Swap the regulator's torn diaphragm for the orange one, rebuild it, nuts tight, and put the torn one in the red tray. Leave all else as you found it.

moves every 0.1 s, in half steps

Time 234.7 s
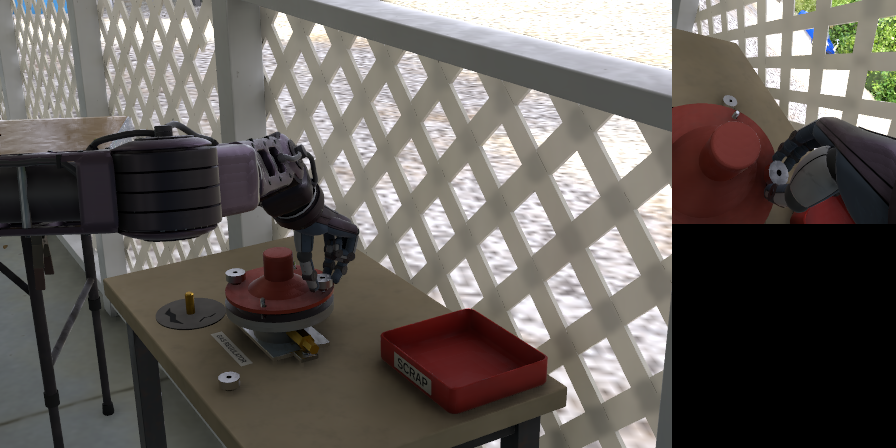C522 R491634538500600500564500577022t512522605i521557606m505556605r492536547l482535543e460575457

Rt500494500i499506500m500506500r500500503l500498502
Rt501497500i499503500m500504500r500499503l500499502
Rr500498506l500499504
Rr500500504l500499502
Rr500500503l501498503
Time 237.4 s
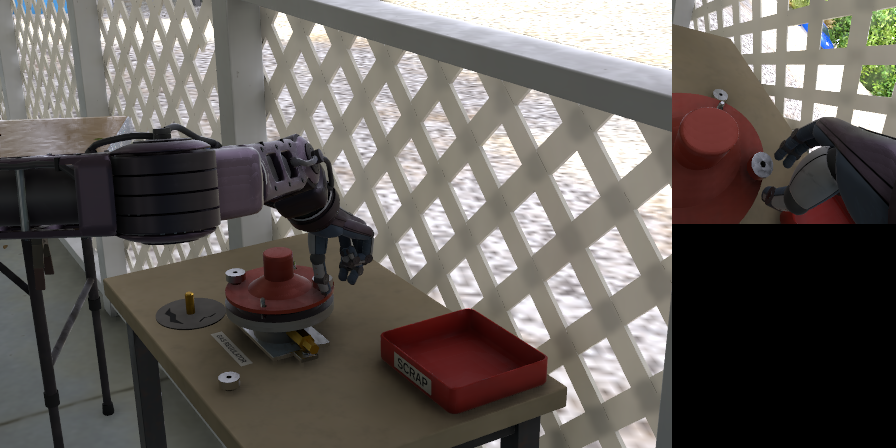C522 R496634537500600500564500577029t513519605i520560605m506560605r492534556l482533550e460575457

R440498548e505484528
R430496505
R467498463t507508500
R522498435t502503500
R559500455t500501500
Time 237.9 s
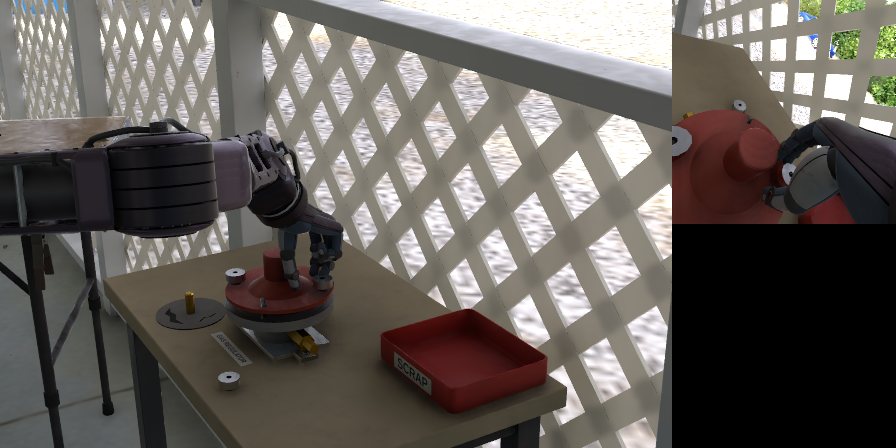C522 R488634537501600500564499577032t513519605i520560605m507567607r492534556l482533550e459574455

R564502494m498493498
R527502536
R473500564t500499500
R438498548
R432498505e495494487
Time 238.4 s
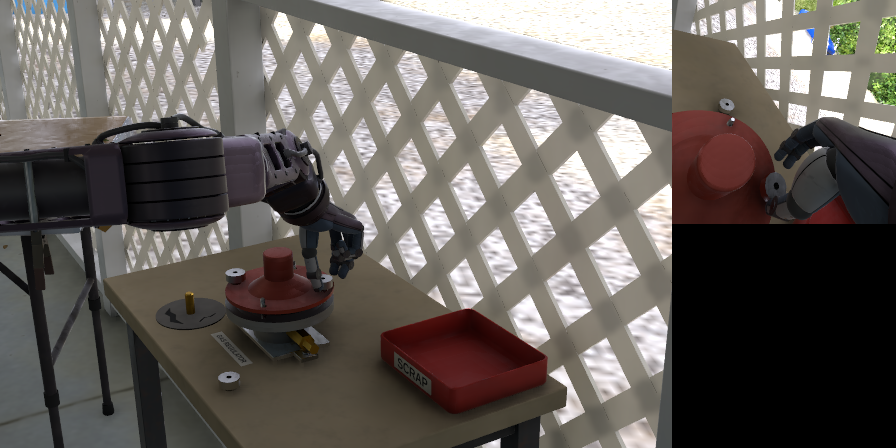C522 R491634542500600500564500577035t507512605i520560605m505560605r492534556l482533550e461574461

R469498463t507507499
R523500437t502503499
R557500455t500501500e495520471
R564502494
R529502533
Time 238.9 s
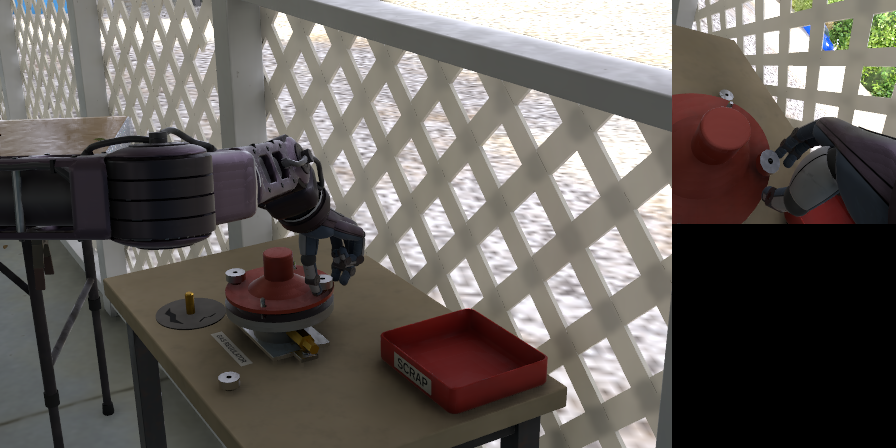C522 R495634535500600500564500577030t513518604i520562605m505561605r492534556l482533550e459575454

R473500564
R437498546
R430496505
R469498463t507507499
R523500437t502502499
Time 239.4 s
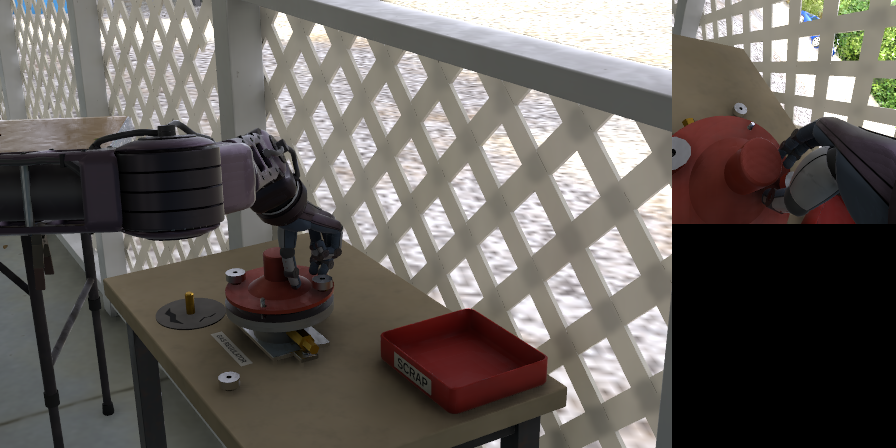C522 R486634540501600500564500577029t512518605i520560605m505560605r492534556l482533550e460576457

R558500453t500501500
R564502492e506496519
R529502535e513488550
R474498566e512482555
R438498548e505490528
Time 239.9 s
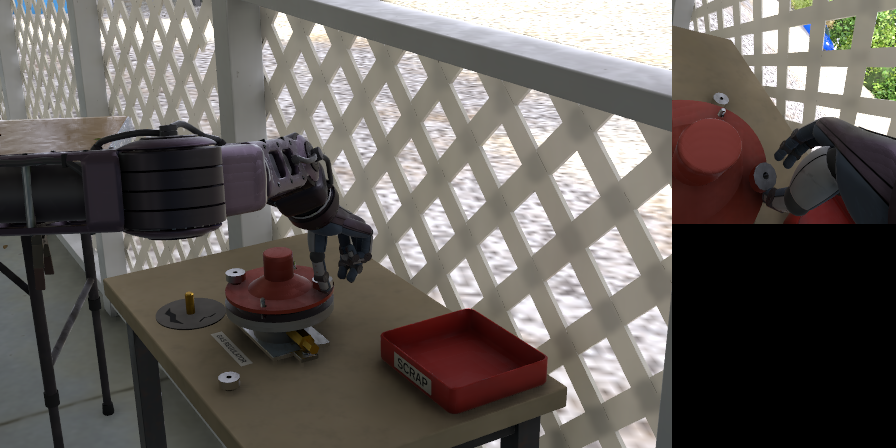C522 R495635540500600499564500577032t507516604i520560605m505560605r492534556l482533550e460575460

R432496505t506503500e497504484
R469496463t508507500e490512455
R522500435t502502500e485514444
R556500453e490504469
R564502492
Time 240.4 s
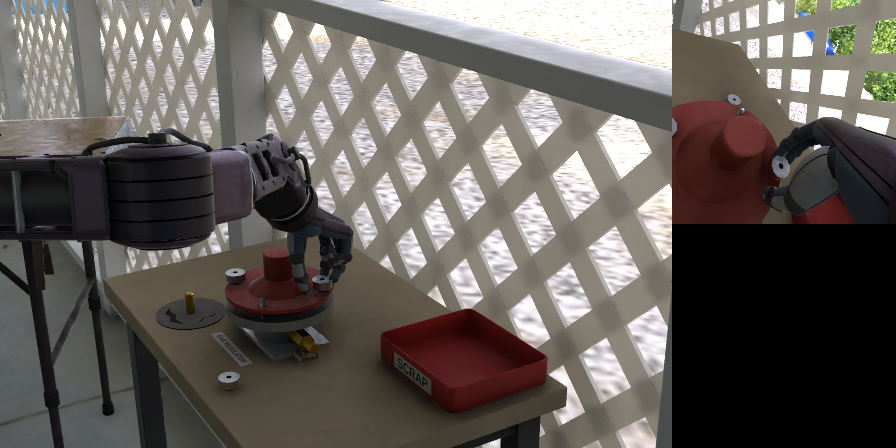C522 R491634535501600500564499577033t513519605i521565606m506563605r492534556l482533550e459576453

R545500522
R521498527
hold
hold
hold
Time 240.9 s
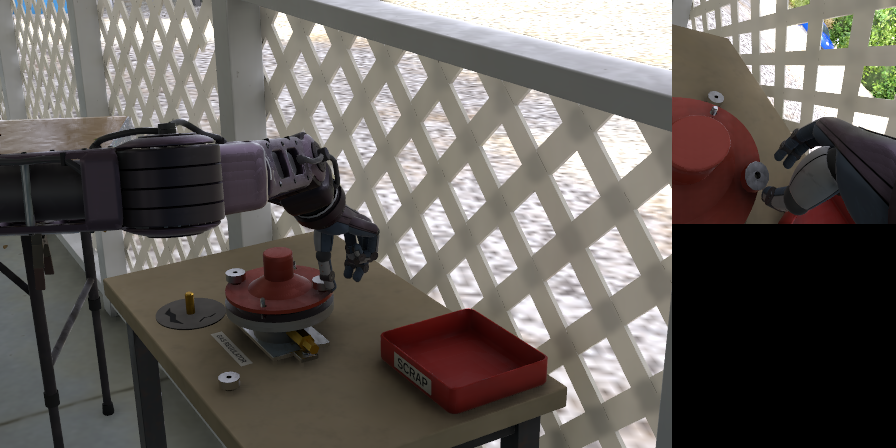C522 R498634538500600500564500577029t513519605i520560605m505560605r492534556l482533550e460575458

hold
hold
hold
R498500500
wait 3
R466500527
R437500546
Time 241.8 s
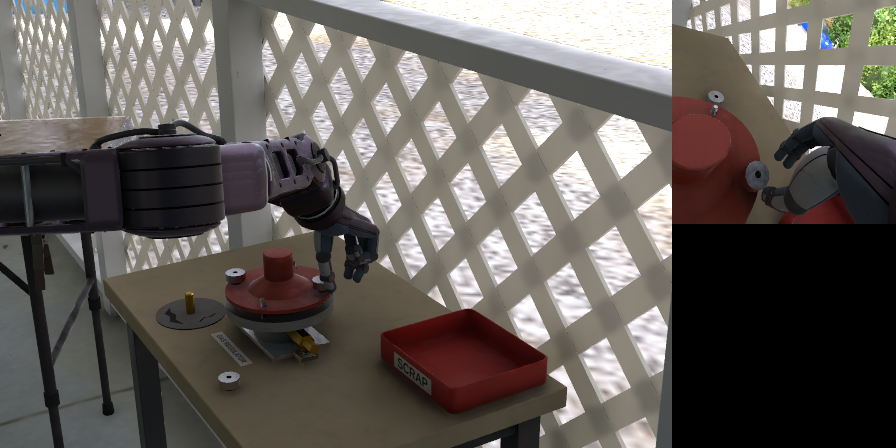C522 R497635539500600500564500577029t512518605i520560605m505560605r492534556l482533550e460575459

R425498526
R441496487t509505500
R494498448
R543500437
R566502472e500500498
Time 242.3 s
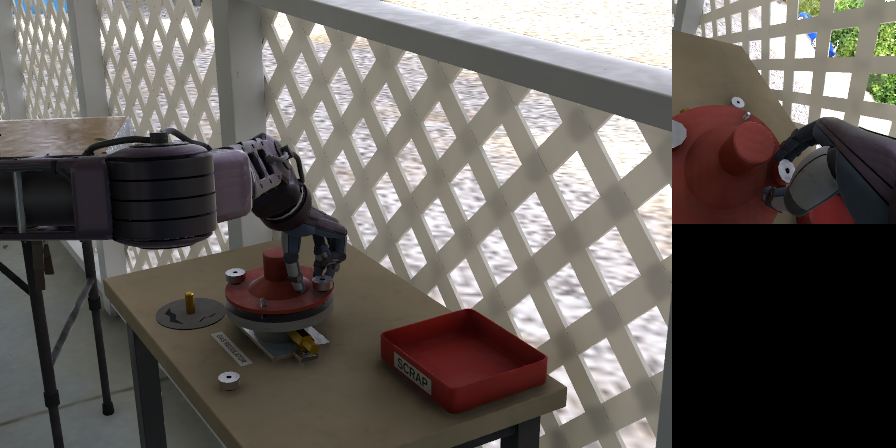C522 R489634536501600500564499577033t513518604i521563606m506566606r492534556l482533550e459576454

R554502515m499493499e511492537
R500498555t499500500m500499500e514486554
R453498564e510490545
R432498527e501498506
R442498484t509506500e492504467
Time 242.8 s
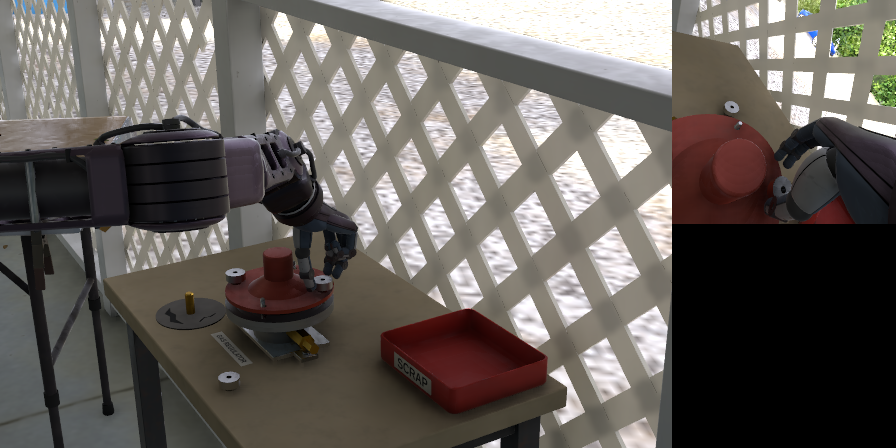C522 R489635543500600500564500577033t509514604i520560605m505560605r492534556l482533550e461574461

R496500446t505505500e485508444
R544500439t502501500
R566500474
R554502515t499500500m499493499
R502498553m500498500
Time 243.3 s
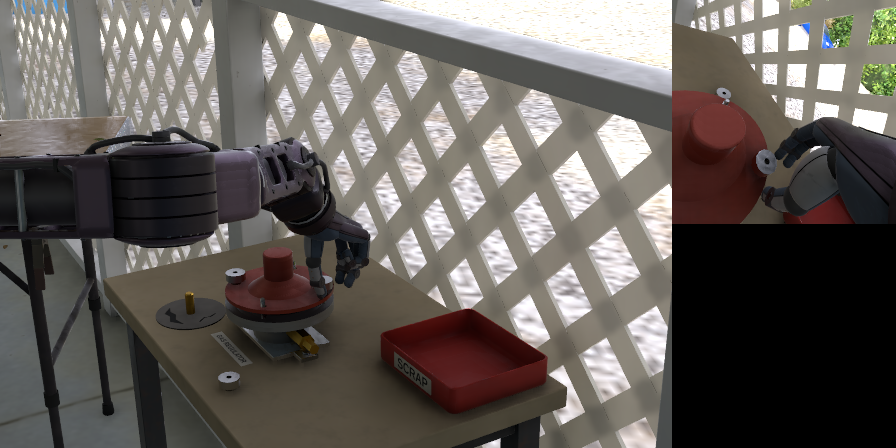C522 R496635536500600500564500577029t513518604i520561605m505561605r492534556l482533550e460575456

R452498562
R432498527
R441496487t510506501
R494498446
R541500437t502501500e485502452
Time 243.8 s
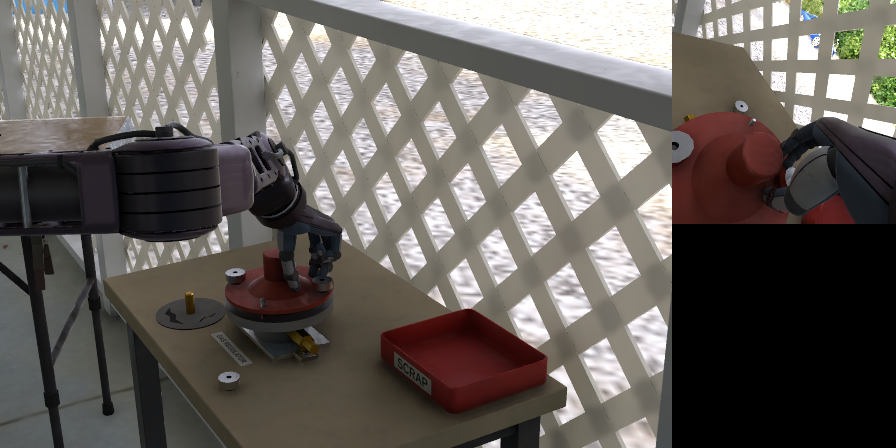C522 R487635539501600500564499577030t513518605i520560605m506563606r492534556l482533550e460576456

R566502472m499498499e497494494
R554502515i499497500m498493498e511494537
R502498555e514490554
R453498564m500499500
R431500525m501500500
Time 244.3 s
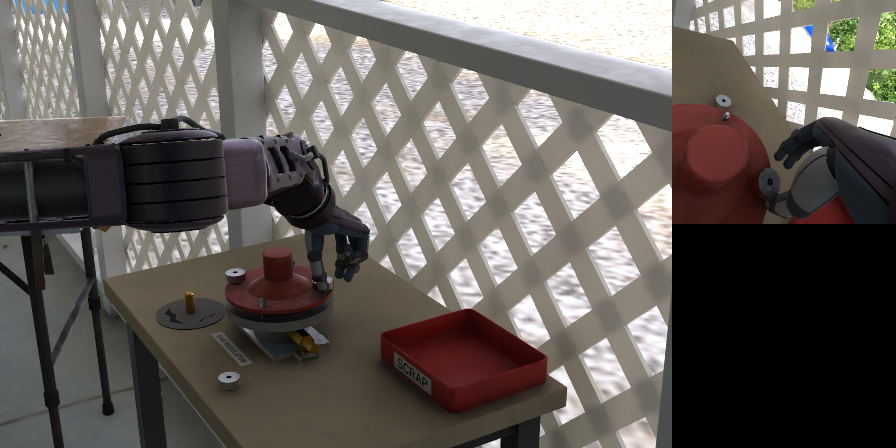C522 R493635541500600499564500577035t505512604i520560606m505560605r492534556l482533550e461574461

R442498484
R496498446t504505500m500501500
R544500439t503501500
R566500472t501500500
R554502515t499499500m499493499
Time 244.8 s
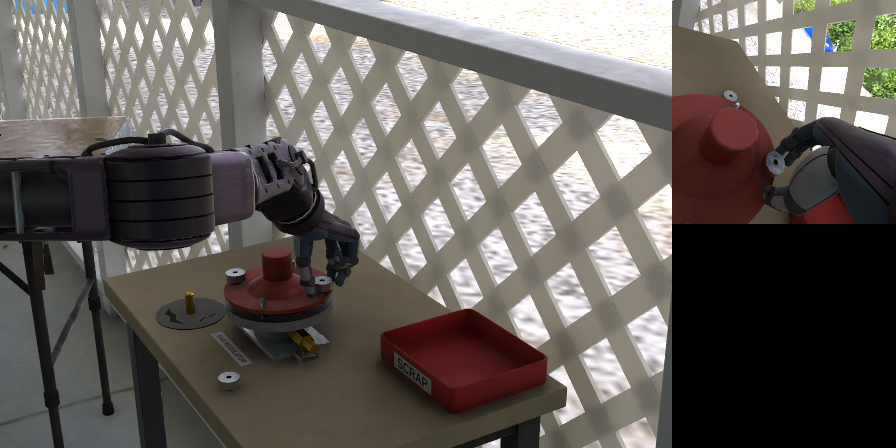C522 R493635535500600500564500577031t514519604i521563606m505562605r492534556l482533550e459576454

R500500555m500498500e514486554
R453498564e511484547
R431498525e501494504
R442498484t510507501e492504467
R496500446t505505500e485510444
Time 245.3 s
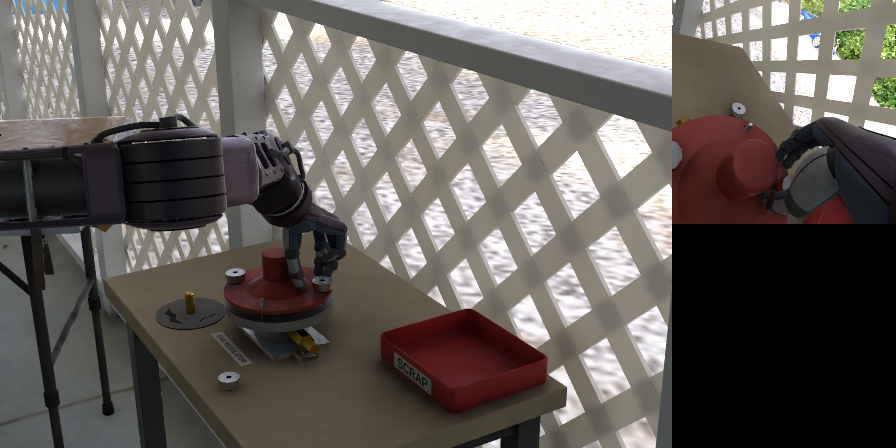C522 R487635541501600500564500577030t511517605i520560606m505560605r492534556l482533550e460574459

R542500439t502502500
R564500472
R554502515t499500500m499493499
R502498555t499499500i499496499m500498500
R455498563
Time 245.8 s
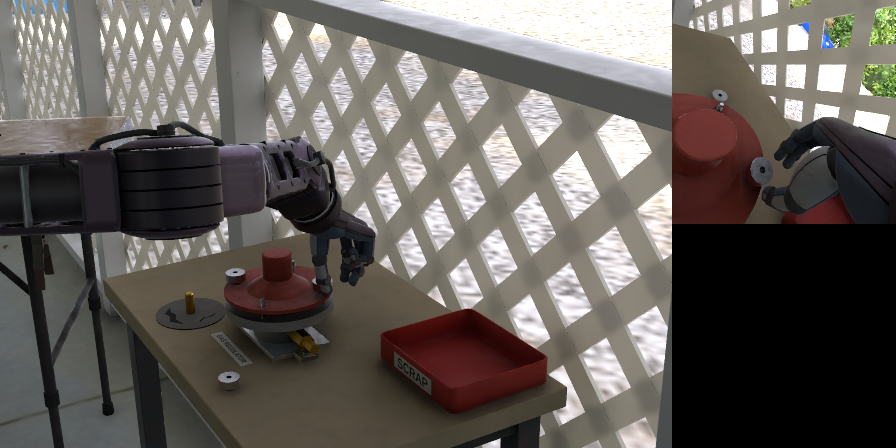C522 R496635539500600500564500577029t512518605i520560605m505560605r492534556l482533550e460574459

R447498532m500501500
R465496496t510506500
R497500474t506507500
R513500473t502502500i500501500e494498479
R513500483t500501500
